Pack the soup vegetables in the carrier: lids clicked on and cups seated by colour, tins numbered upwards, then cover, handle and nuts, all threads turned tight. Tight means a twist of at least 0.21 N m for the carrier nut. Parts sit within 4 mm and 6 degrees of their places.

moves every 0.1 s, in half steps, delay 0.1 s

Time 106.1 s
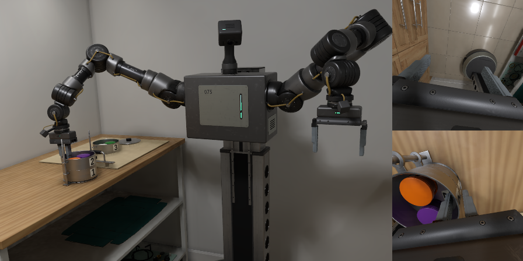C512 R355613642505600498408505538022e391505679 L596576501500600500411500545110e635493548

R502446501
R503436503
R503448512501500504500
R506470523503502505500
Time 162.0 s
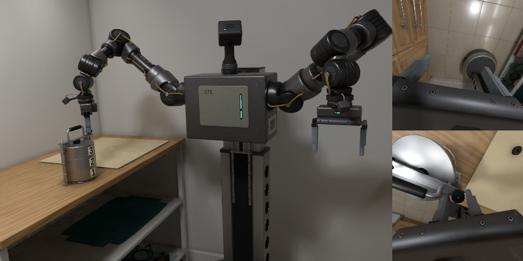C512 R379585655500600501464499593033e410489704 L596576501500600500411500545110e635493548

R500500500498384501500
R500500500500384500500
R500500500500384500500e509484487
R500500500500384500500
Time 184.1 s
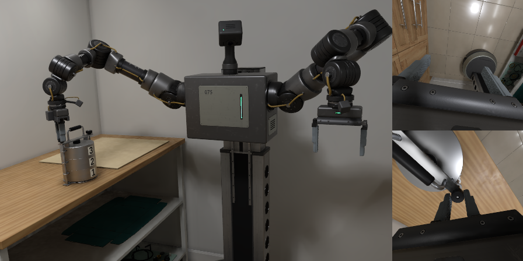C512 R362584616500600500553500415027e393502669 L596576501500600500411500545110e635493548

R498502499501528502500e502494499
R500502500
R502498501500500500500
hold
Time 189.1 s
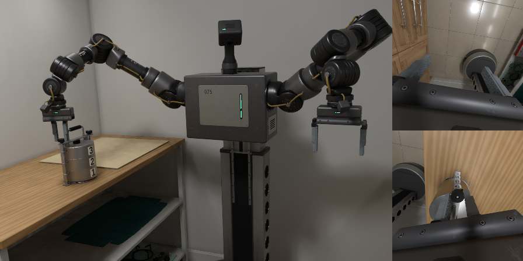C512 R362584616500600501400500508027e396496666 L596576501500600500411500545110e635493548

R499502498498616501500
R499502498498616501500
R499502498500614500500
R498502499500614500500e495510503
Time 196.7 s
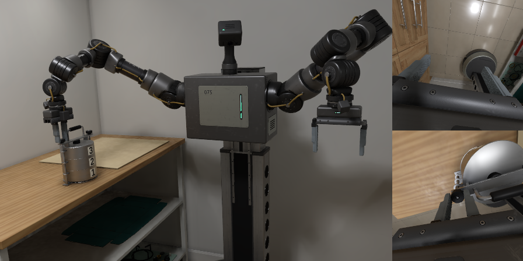C512 R362585616500600499556501583026e393501669 L596576501500600500411500545110e635493548

R500498500500616500500
R500498500500616500500e501498498
R500498500500616500500
R500498500500614500500e503494497
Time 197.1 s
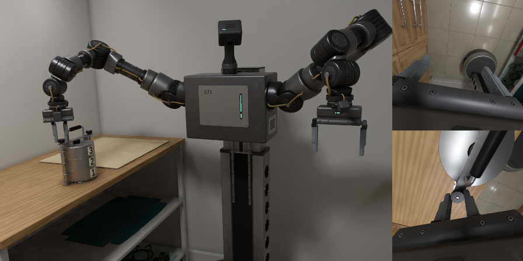C512 R362585616500600499599500513026e393501669 L595576501500600500411500545110e635493548

R500498500500616500500
R500498500500616500500e501496498
R500498500500616500500
R500498500500616500500
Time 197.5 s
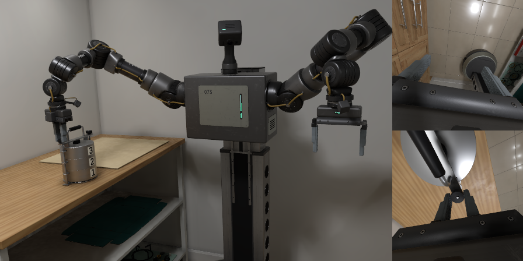C512 R362585616499600500577500436026e393501669 L596576501500600500411500545110e635493548

R500498500500608500510
R502498499500570500506
R502498499500532500500
hold
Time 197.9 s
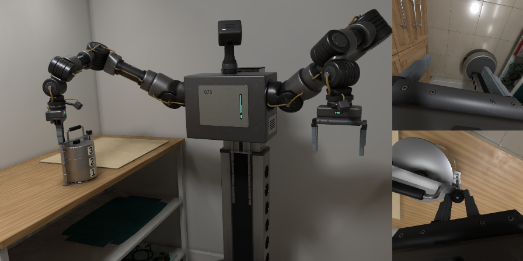C512 R362585616499600500517500401032e392503669 L595576501500600500411500545110e635493548

hold
hold
hold
hold
R500500500500454500500
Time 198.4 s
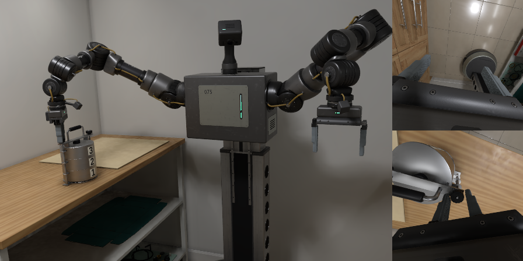C512 R362585616499600500513500401032e391503669 L596576501500600500411500545110e635493548

R500500500500406500500
R500498500500384500500
R500498500500386500500
R500500500500386500500
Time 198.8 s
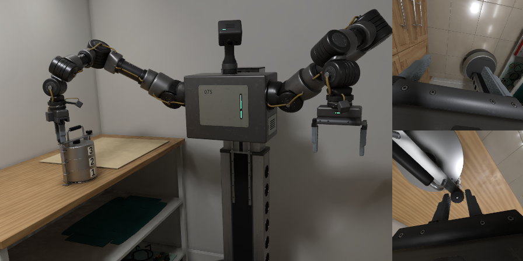C512 R362585616499600500569500428032e393501668 L596576501500600500411500545110e635493548

R501500502500384500500
R501500502500384500500
R500498500500386500500
R500500500500384500500
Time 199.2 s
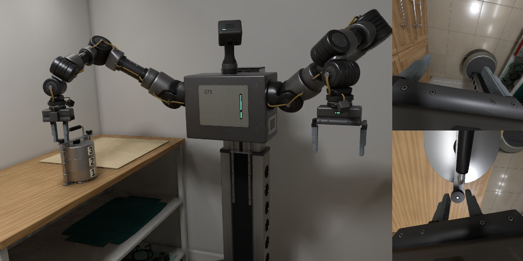C512 R362585616500600499600500502032e395497668 L596576501500600500411500545110e635493548

R500500500500384500500
R500500500500384500500e520474482
R500500500500386500500
R501498502500384500500e510488491
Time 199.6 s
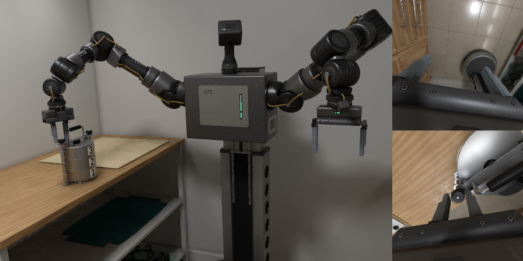C512 R362585616500600500565500576032e398493665 L596576501500600500411500545110e635493548

R502498499500386500500e502498499
R500500500500386500500e500500500
R499500502500384500500e500500500
R501500502500384500500e500500500
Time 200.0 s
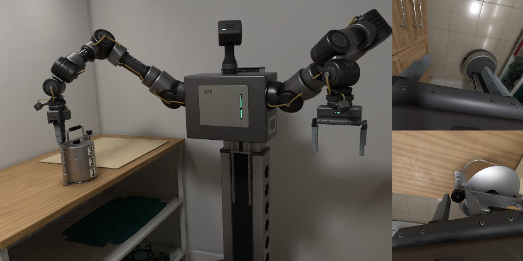C512 R362585616501600500488500599032e400491663 L596576501500600500411500545110e635493548

R500500500500386500500e498502501
R500500500500384500500e497504503
R500500500500384500500e500500500
R500500500500384500500e502498499
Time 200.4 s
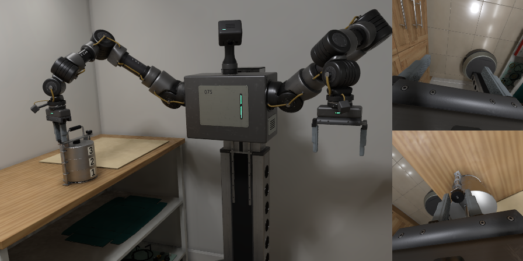C512 R362585616500600501419500559032e399491663 L596576501500600500411500545110e635493548

R500500500500382500500e504496499
R500500500500384500500e501500502
R500498500500386500500e500500500
R500498500499384498500e499500502
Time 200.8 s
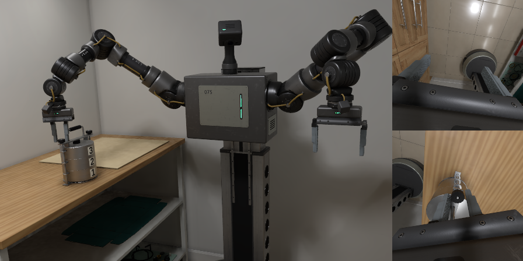C512 R362585616500600501402500479032e400491663 L596576501500600500411500545110e635493548

R500500500499384498500
R500502500500384500500
R500500500500390500477
R502498499500432500500
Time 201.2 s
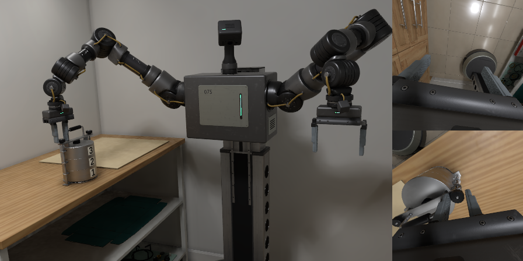C512 R362585616500600500449500414032e401489662 L595576501500600500411500545110e635493548

R500498500500484500500
R499500502500544500500
R498500501500590500500e484520517
R498500501500614500500
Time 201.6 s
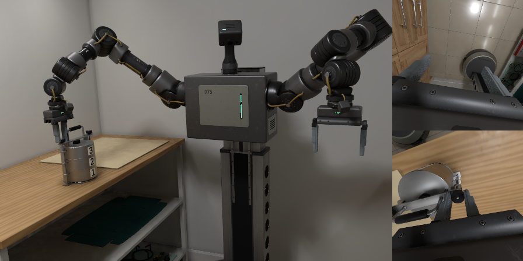C512 R362585616500600501449500414027e402488661 L596576501500600500411500545110e635493548

R498500501500618500500
R500500500500616500500
R501500502500618500500
R501500502500616500500
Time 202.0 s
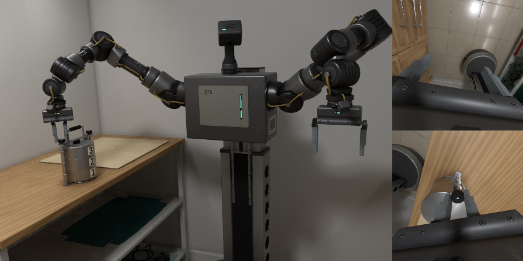C512 R362585615500600501402500481026e398493664 L596576501500600500411500545110e635493548

R501500502500614500500
R501500502500616500500
R501500502500616500500
R502500501500616500500e484524510
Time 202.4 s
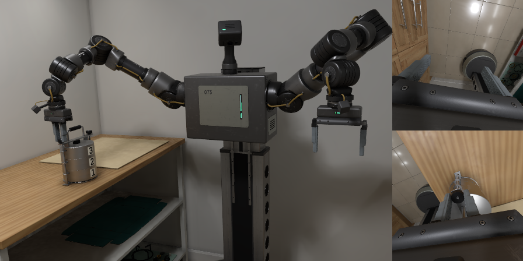C512 R362585616501600500420500560026e395497666 L596576501500600500411500545110e635493548

R502500501500614500500
R502500501500614500500
R502500501500614500500e496504501
R502500499500616500500e501496498
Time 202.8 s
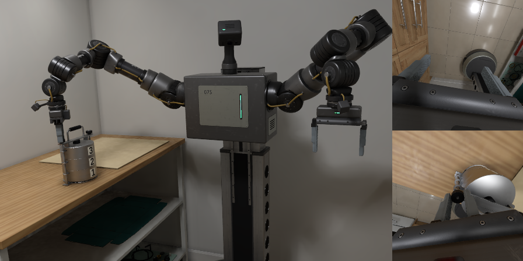C512 R362585616501600500489500599026e393501669 L595576501500600500411500545110e635493548

R502500499500616500500
R502500499500616500500e500502500
R502500499500614500500e502496499
R502500499500616500500
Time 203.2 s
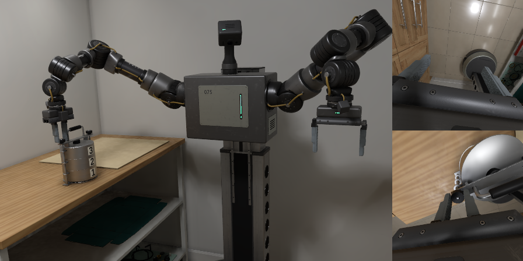C512 R362585616500600499566500575026e393501669 L595576501500600500411500545110e635493548

R501500498500616500500e501498498
R501500498500616500500
R501500498500614500500e501498498
R499500498500616500500
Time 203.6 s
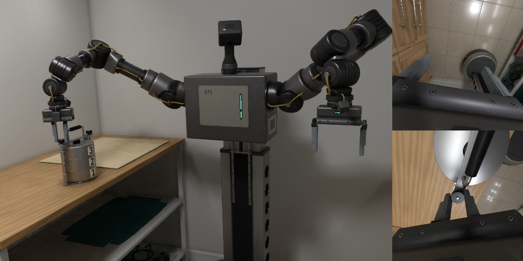C512 R362585616500600500600500502026e393501669 L596576501500600500411500545110e635493548

R499500498500616500500e501498498
R499500498500614500500e501498498
R499500498500616500500
R499500498500616500500
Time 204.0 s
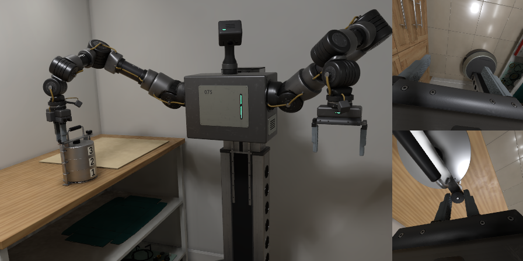C512 R362585616500600500569500427026e393501669 L596576501500600500411500545110e635493548

R499500498500608500510e499500498
R498500499500572500506
R498500499500530500500
hold
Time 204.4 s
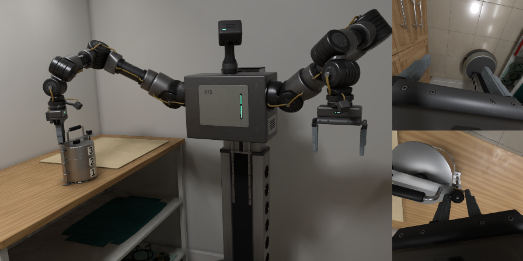C512 R362585616500600500513500401036e392502669 L596576501500600500411500545110e635493548

hold
R501500502500500500500
hold
hold
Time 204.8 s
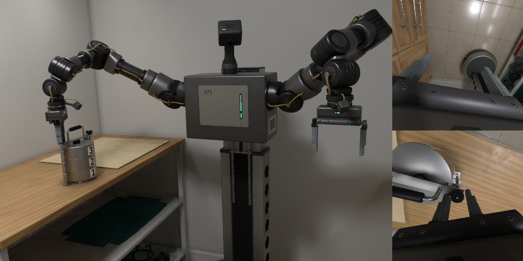C512 R362585616500600500511500401032e392502669 L596576501500600500411500545110e635493548

hold
R500500500500454500500
R500500500500408500500
R500498500500386500500
R502498499500384500500
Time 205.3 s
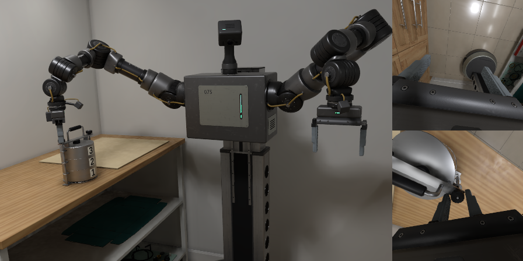C512 R362585616500600500542500409032e393501668 L595576501500600500411500545110e635493548

R502500499500384500500
R500500500500384500500
R500500500500382500500
R500500500500384500500
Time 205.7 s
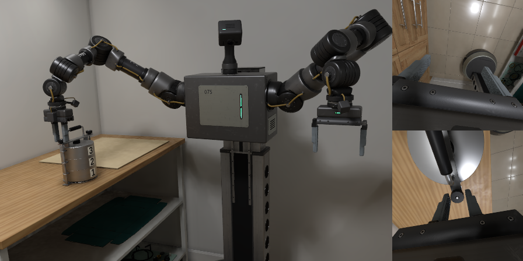C512 R362585616500600500595500470032e395497667 L596576501500600500411500545110e635493548

R500498500500384500500e519476487
R500498500500386500500
R500498500500384500500e512484491
R500500500500384500500
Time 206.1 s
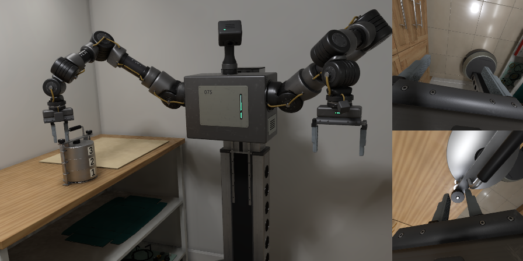C512 R362585616500600500586500550032e399492664 L596576501500600500411500545110e635493548

R500502500498384501500e501500502
R501500502500386500500e497504505
R500498500500386500500e497504503
R500500500500384500500e499500498
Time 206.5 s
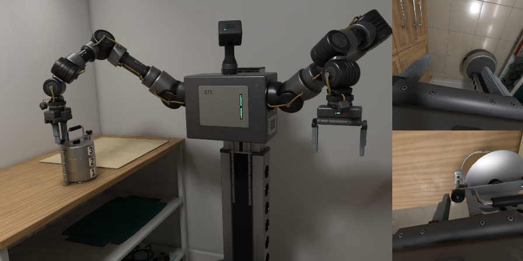C512 R362585616500600500521500598032e399491664 L596576501500600500411500545110e635493548

R500502500500382500500e501500498
R500500500500382500500e500502500
R501498502500384500500e500500500
R501500502500386500500e500500500
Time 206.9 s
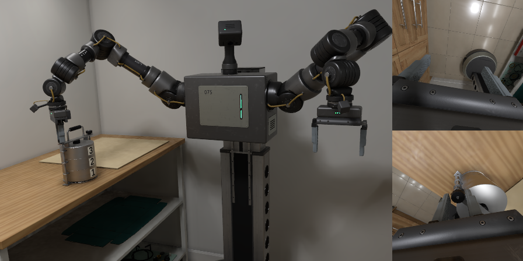C512 R362585616500600500442500581032e399491663 L596576501500600500411500545110e635493548

R500500500500386500500e498500501
R500500500500384500500e499500498
R500500500500384500500e498500501
R500500500500386500500e500500500
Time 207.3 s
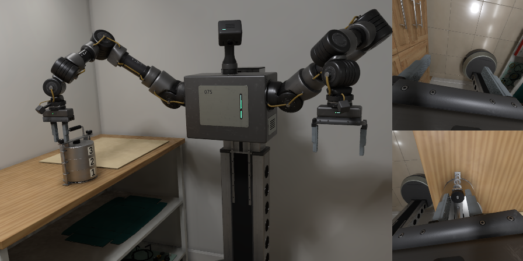C512 R362585616500600501401500511032e399491663 L596576501500600500411500545110e635493548

R500500500500384500500e500502500
R500500500500382500500
R500498500500384500500
R500498500500392500477
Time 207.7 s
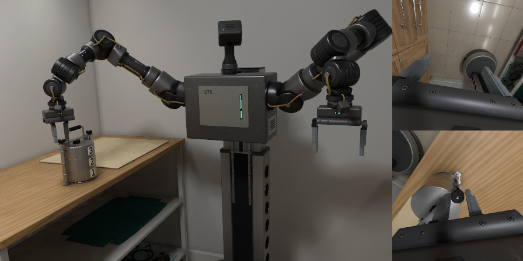C512 R362585616499600500424500434032e400491663 L596576501500600500411500545110e635493548

R500498500500432500500
R500500500500484500500
R500500500500544500500
R500500500500588500500e483518513
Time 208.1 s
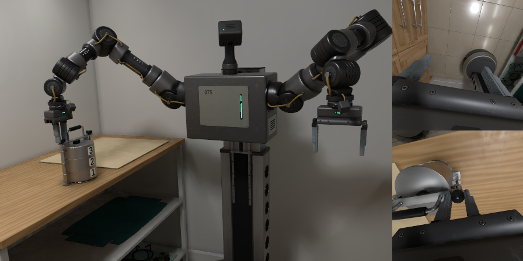C512 R362585616499600500465500407027e402488661 L596576501500600500411500545110e635493548

R500500500500610500500
R500500500500614500500
R500500500500612500500
R500500500500612500500
